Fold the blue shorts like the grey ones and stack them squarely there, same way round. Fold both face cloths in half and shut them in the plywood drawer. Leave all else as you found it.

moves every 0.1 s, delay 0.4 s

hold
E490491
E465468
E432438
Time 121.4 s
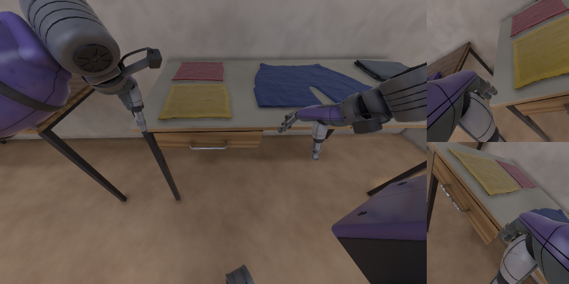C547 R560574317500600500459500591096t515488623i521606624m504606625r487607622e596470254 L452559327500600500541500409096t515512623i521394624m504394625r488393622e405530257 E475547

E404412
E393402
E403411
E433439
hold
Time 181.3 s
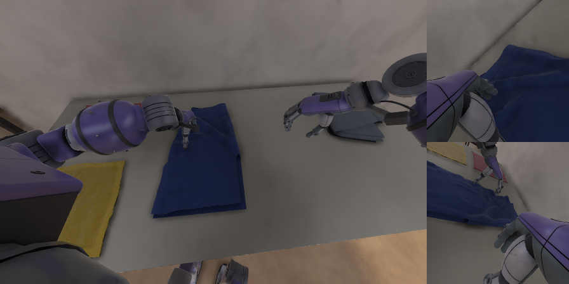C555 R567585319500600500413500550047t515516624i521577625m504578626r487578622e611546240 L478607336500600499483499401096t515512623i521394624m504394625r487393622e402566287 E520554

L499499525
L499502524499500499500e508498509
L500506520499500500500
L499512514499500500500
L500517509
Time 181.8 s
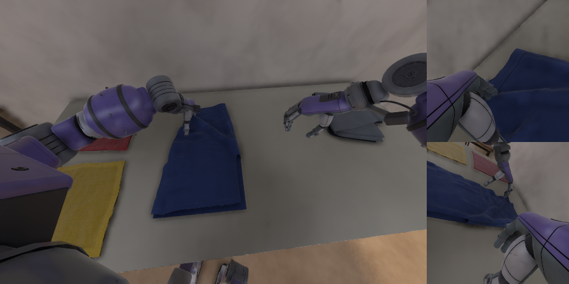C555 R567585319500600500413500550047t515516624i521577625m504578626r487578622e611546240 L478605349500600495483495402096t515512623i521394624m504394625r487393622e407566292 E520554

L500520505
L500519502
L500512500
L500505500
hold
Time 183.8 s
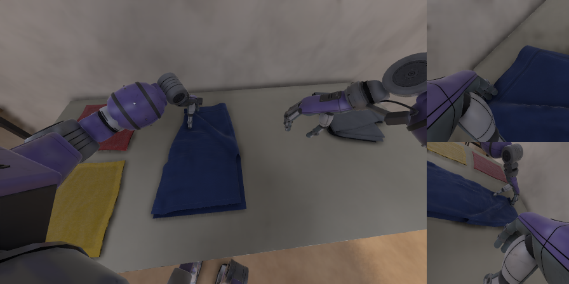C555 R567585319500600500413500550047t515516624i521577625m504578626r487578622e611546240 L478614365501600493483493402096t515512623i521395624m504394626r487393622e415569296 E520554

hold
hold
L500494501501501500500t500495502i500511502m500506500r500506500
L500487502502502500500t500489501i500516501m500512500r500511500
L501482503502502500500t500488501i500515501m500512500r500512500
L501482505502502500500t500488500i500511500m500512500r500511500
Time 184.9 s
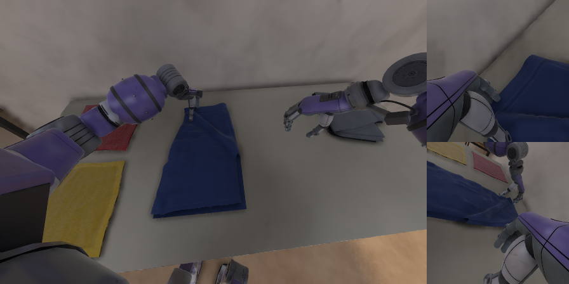C555 R567585319500600500413500550047t515516624i521577625m504578626r487578622e611546240 L479608369500600496480496402075t515500626i521412625m504407625r487407622e416567299 E520554

L501494514501503500500t501488500i499507499m500503499
L501496509501502500500t500498500i500501500m500502500
Lt500495500
Lt500488499i500505500m500503500
Lt500498500i500499500m500500501
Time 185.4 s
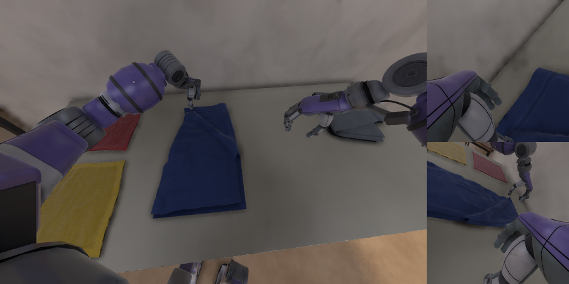C555 R567585319500600500413500550047t515516624i521577625m504578626r487578622e611546240 L480602377500600499473499404056t515491624i521421625m504420625r488420622e419564302 E520554

Lm500499500
L501500500 B500500501
L503500500m500499500 B500499503
L505500500500501500500 B501498505
L507500501500502500500e503497503 B501498507
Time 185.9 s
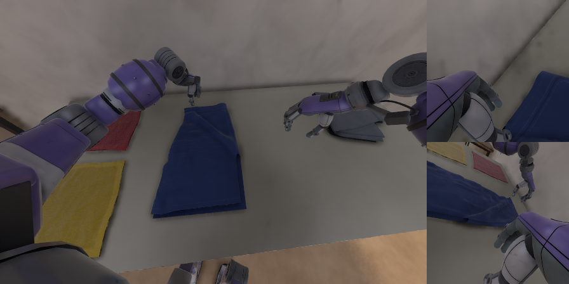C555 R567585319500600500413500550047t515516624i521577625m504578626r487578622e611546240 L480601379500600500471500404040t515480624i521426625m504423625r488421622e421563303 E520554

L509500501500502500500 B501498509
L509500501500502500500 B501497511
L511500500500503500500 B501496513
L514500501500503500500 B502496514
L516500501500503500500 B502496516
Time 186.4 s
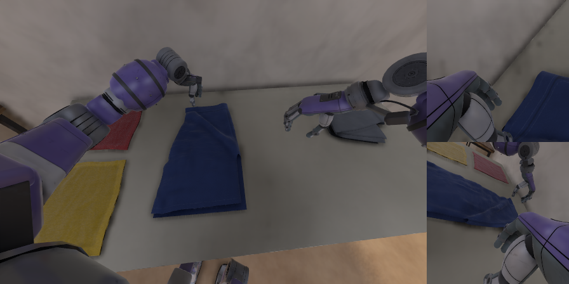C555 R567585319500600500413500550047t515516624i521577625m504578626r487578622e611546240 L482601379500600500470500405048t515484624i521422625m504421625r488421622e422563304 E520554

L516500501500503500500 B502495517
L517500500500504500500 B502495519
L519500499500504500500 B502494520
L520500499500505500500 B502494521
L521500499500505500500 B503494523
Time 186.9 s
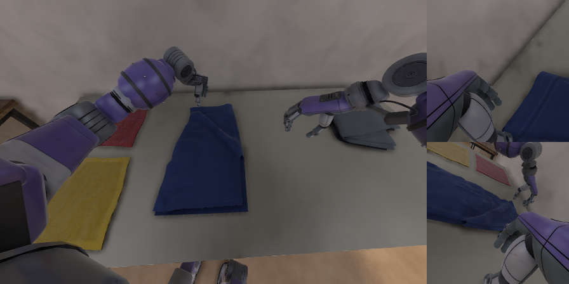C555 R567585319500600500413500550047t515516624i521577625m504578626r487578622e611546240 L488601380500600500465500406048t515484624i521422625m504421625r488421622e426563306 E520554

L522500499500505500500 B503494524
L523500499500505500500 B503493525
L522500498500505500500 B503493524
L523499497500505500500 B503493525
L523500497500505500500 B503493525
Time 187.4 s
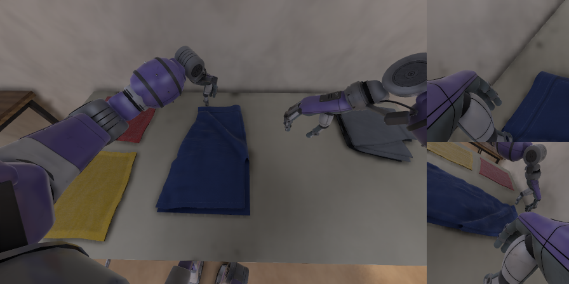C555 R567585319500600500413500550047t515516624i521577625m504578626r487578622e611546240 L498601380500600500458500409048t515484624i521422625m504421625r488421622e433564308 E520554

L523500497500505500500 B503493525
L523500496500505500500 B503493525
L523500496500505500500 B503493525
L522500496500505500500 B502493524
L521500495500505499500 B502494524
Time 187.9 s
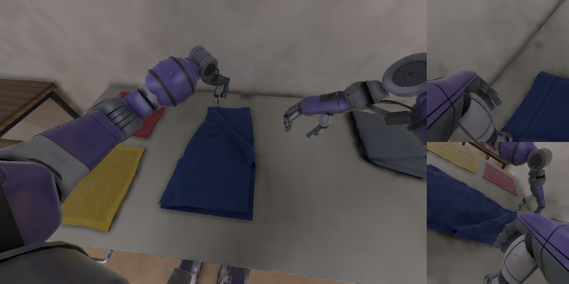C555 R567585319500600500413500550047t515516624i521577625m504578626r487578622e611546240 L510601378500600500450500413048t515484624i521422625m504421625r488421622e441564310 E520554

L520500495500504499500 B503494523
L519500495500504500500e511496502 B503494522
L519500495500504500500 B503494521
L518500495500504500500 B502494520
L516500495501504500500 B502495518
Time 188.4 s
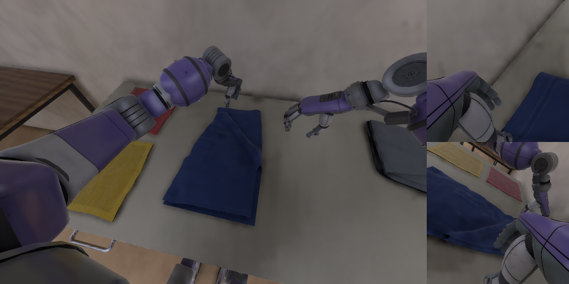C555 R567585319500600500413500550047t515516624i521577625m504578626r487578622e611546240 L522601376500600500442500418048t515484624i521422625m504421625r488421622e449563311 E520554

L515500495501504500500 B502495517
L512500496500503500500 B502496515
L512500496499503500500 B501496514
L510500496500502500500 B501497512
L508500496500502500500 B501498510
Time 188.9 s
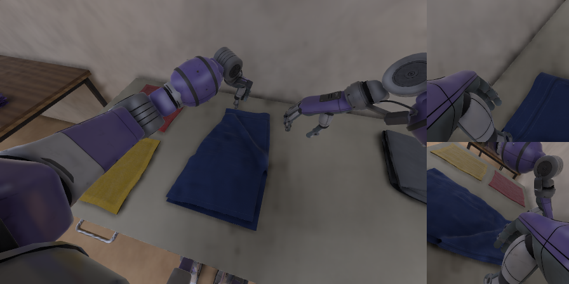C555 R567585319500600500413500550047t515516624i521577625m504578626r487578622e611546240 L531601373500600500436500423048t515484624i521422625m504421625r488421622e455562311 E520554

L507500497 B501498508
L505500499500501500500 B501498506
L503500499 B500499504
hold
hold
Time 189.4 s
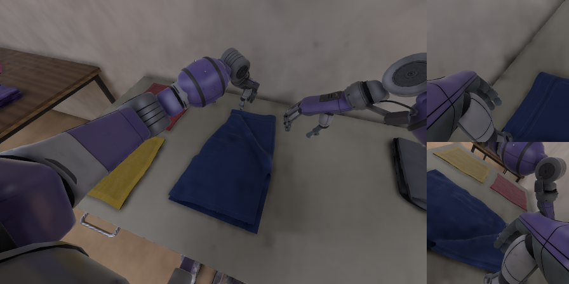C555 R567585319500600500413500550047t515516624i521577625m504578626r487578622e611546240 L537601371500600500433500426048t515484624i521422625m504421625r488421622e459562311 E520554

hold
hold
E499500
E485498
E460494
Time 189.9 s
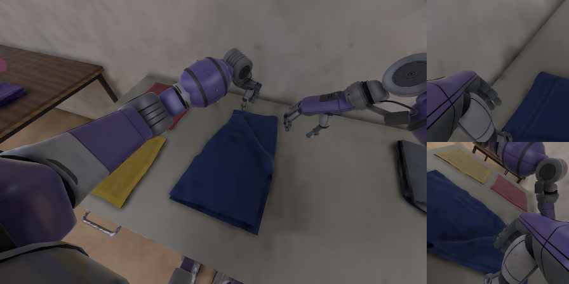C555 R567585319500600500413500550047t515516624i521577625m504578626r487578622e611546240 L538601371500600500432500427048t515484624i521422625m504421625r488421622e461562311 E520554

E433490
E422489
E434491
hold
hold
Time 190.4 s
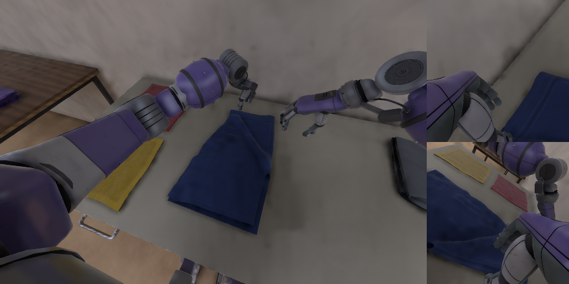C554 R563585322500600500411500546047t515516624i521577625m504578626r487578622e610546245 L532601372500600500436500423048t515484624i521422625m504421625r488421622e457562309 E517554

hold
hold
hold
hold
hold
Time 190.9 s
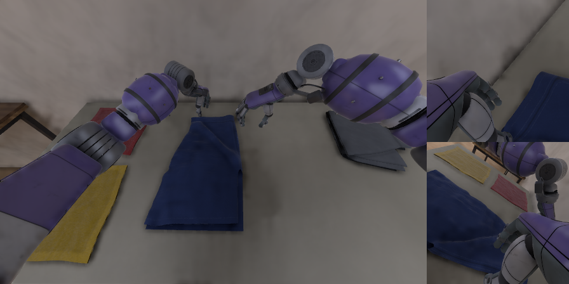C552 R533586336500600500402500518047t515516624i521577625m504578626r487578622e601547276 L489602375500600500461500408048t515484624i521422625m504421625r488421622e435563292 E500552

R497503508500504500500t500499500i500501500m500501500r500501500
R495505516500508500500 L500500501
R493507520500511500500
R493507520500511500500
R493507521500512500500 L500500501
R493507522501513500500
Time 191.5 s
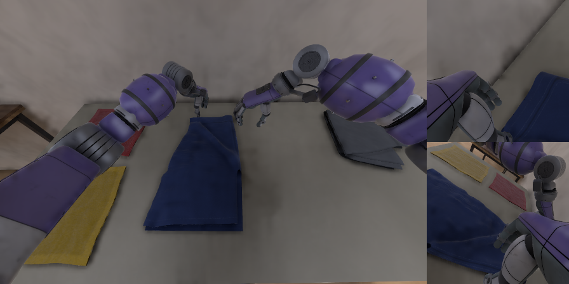C552 R532587338500600500402500521047t515516624i521578625m504578626r487578622e600547278 L488602375500600500462500408048t515484624i521422625m504421625r488421622e435563292 E500552

R492508524501514500500
R492508523500514500500 L500501501
R492508524500514500500
R492508524501515500500 L500501501
R492509523501516500500 L500500501
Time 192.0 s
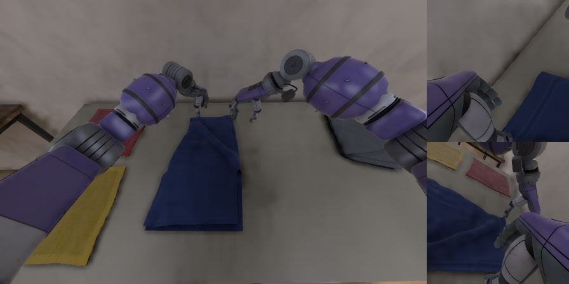C552 R528590349500600500409500541048t515516624i521578625m504579626r487579622e594549282 L488602375500600500461500408048t515484624i521422625m504421625r488421622e435562292 E500552

R492508522501516500500e487499508 L500500501
R493508521501516500500e487498508 L500501501
R494508519500516500500
R494508516500516500500 L500501501
R495507514501516500500 L499501501
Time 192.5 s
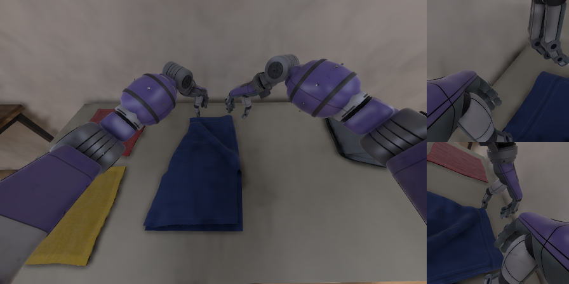C552 R524595361500600499423500564048t515516624i521578625m504579626r487579622e587550287 L488602376500600500462500408048t515484624i521422625m504421625r488421622e436562292 E500552

R495507512501515500500 L499501501
R496508510500514500500
R496509509500512500500 L500502501
R496510508500510500500 L500503501
R496514509500507500500 L500506501
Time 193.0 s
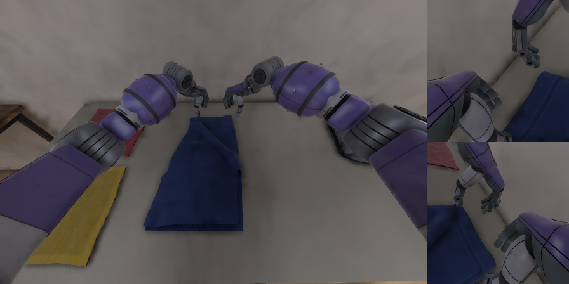C552 R521599370500600500444500583048t515516624i521578625m504579626r487579622e580550290 L488603376500600500461500408048t515484624i521422625m504421625r488421622e436562292 E500552

R494517510500505500500 L499510502
R495519509501503500500 L499515502
R496517506501503499500 L499517502
R498511503 L500512501
R499504501500501500500
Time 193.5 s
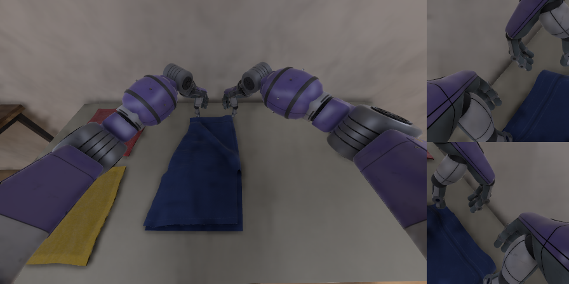C552 R519604375499600499460500592048t515516624i521578625m504579626r487579622e574552292 L487605377500600500461500408048t515484624i521422625m504421625r488421622e437563292 E500552

hold
hold
R500505500 L500504500
R500510500 L500509500
R500513500 L500513500
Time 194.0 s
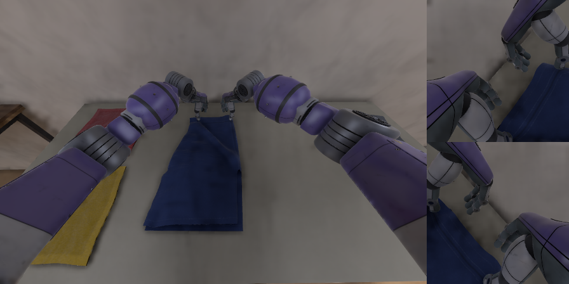C552 R518610377500600500464500593048t515516624i521578625m504579626r487579622e568555293 L487610377500600500462500408048t515484624i521422625m504421625r488421622e438564292 E500552

R500512500 L500514500
R500512500 L500513500
R500512500 L500512500
R500508500
L500504500
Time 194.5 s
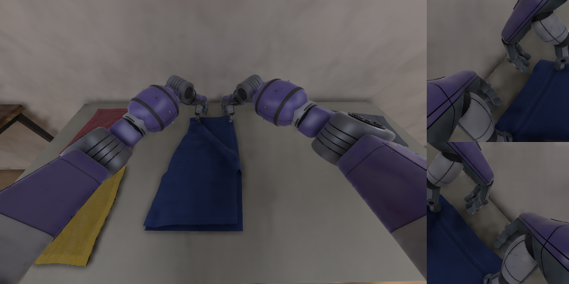C552 R518614377500600500464500593048t515516624i521578625m504579626r487579622e568556293 L487614377500600500461500408048t515484624i521422625m504421625r488421622e439565291 E500552

L500504500
hold
Rt501503501i500497500m500497500r500497500 Lt500497500i500503500m500503500r500503500
R500504501498500499500t500505501i500495500m500495500r500495500 L500504501497500501500t500495500i500505500m500505500r500505500
R500504501495500498500i500495500m500495500r500495500 L500504501495500502500i500505500m500505500r500505500
R500504500496500498500t500505500i500495500m500495500r500495500 L500504500496500502500t500495500i500505500m500505500r500505500
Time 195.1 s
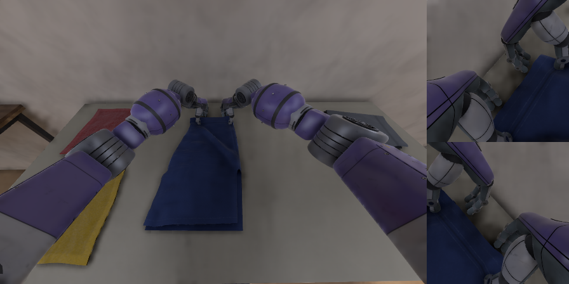C552 R518617378500600500464500593048t515515624i521578625m504579626r487579622e566558293 L487617378500600500461500408048t515485624i521422625m504421625r488421622e440566291 E500552

R501504499498500499500t501506500i500495500m500494500r500494500 L499503499498500501500i500505500m500505500r500505500
R501503498499500499500i500495500m500494500r500494500 L499503498t501495500i500505500m500505500r500506500
R502503498t501506500i500495500m500494500r500494500 L498503498499500500500t501495500i500505500m500505500r500505500
R501503498499500500500t501507500i500495500m500494500r500494500 L498503498t501495500i500505500m500505500r500506500
R501503498499500500500t501507499i500495500m500494500r500494500 L499503498498500501500t501495500i500505500m500505500r500506500
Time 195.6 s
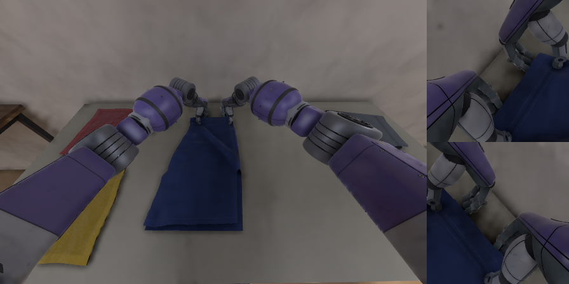C552 R518617377502600495464506593039t514518625i521572625m504572626r487572622e563557294 L487617377498600495462494408039t514482624i521428625m504428625r488428622e443564293 E500552

R501503498499500499500t500508499i500495500m500494500r500494500 L499503498t500495500i500506500m500505500r500506500
R501503498499500499500t500508500i500495500m500494500r500494500 L499503498t500495500i500506500m500505500r500506500
R502503498t500506500i500494500m500494500r500494500 L498503498499500500500t500494500i500506500m500505500r500506500
R502503498499500500500t501507500i500494500m500494500r500494500 L498503498498500501500t501494500i500507500m500506500r500506500
R502504498498500500500t501509499i500494499m500494499r500494500 L498503498t500493500i500508500m500506500r500506500
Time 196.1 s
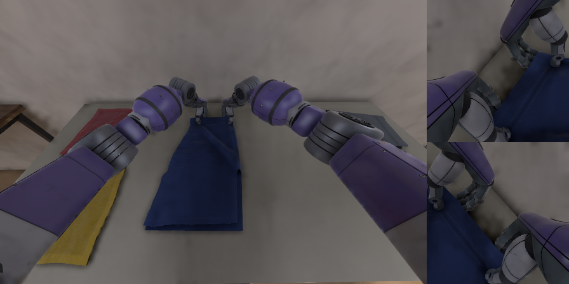C552 R518617376503600493464508593025t515524625i521564626m504563626r487563622e564556294 L487617376497600492462492408027t515477624i521435626m504436625r488437622e442564293 E500552

R502504498498500499500t501509499i500493499m500494499r500494499e500497501 L498503497t500493500i500509499m500506500r500506500
R502503498t500504499i500493499m500494499r500494499 L498503497499500501500t500492499i499510498m500506499r500506500
R503504498499500499500i499494500m500495500r500494500 L497504497498500501500t500491499i499507498m500507499r500506499
R503504498i499493499m500495500 L497504497t500491499i499504498m500506499
R503504497498500499500i499492498 L497504497498500501500t500497499i500502499m500506499
